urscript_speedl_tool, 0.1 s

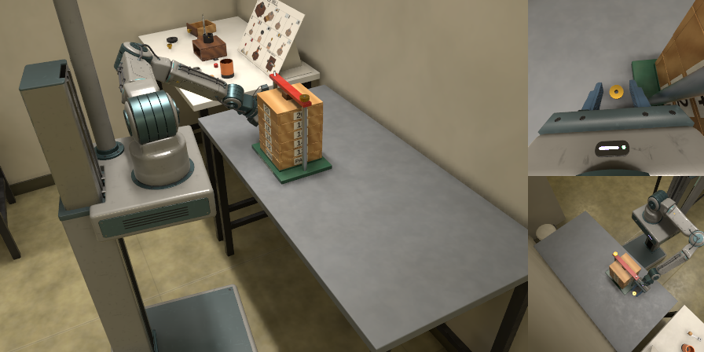R 2 907 1555, 65 70 29, 40 0 -91, 48. Base. Camera 950, -3 59 81, 100 5 0

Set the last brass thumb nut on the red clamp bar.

speedl(in_tool([-0.012, -0.001, 0.012, 0.00, 0.00, 0.00]), a=5)
rq_move(143)
set_base([0.000, 0.000, 0.00])
